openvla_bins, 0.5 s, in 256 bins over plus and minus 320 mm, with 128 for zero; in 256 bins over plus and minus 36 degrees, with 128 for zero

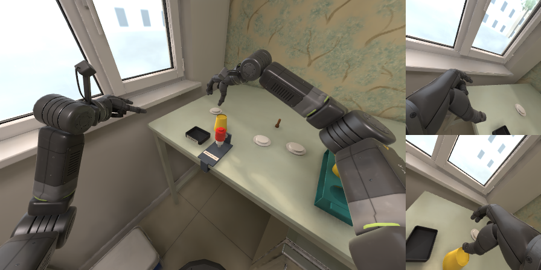R 53 -166 596, -20 59 78, -51 -74 43, 62, tips 15 9 125, 24 85 125, 6 85 125, -10 40 66, -22 39 59. L -247 -105 496, 58 -2 81, 74 42 -52, 57, tips 15 2 124, 15 -96 125, 6 -44 74, -10 -40 66, -22 -39 60. Base. Head -8 38. Camera 1430, 0 -77 -63

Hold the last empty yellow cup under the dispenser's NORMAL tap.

139 140 141 88 185 146 164 128 128 128 128 128 128 128 128 128 128 128 128 128 128 128 128 128 128 128 128 128 151 128 128 128 128 128 128 128 128 128 128 128 128 128 128 128 128 128 128 128 128
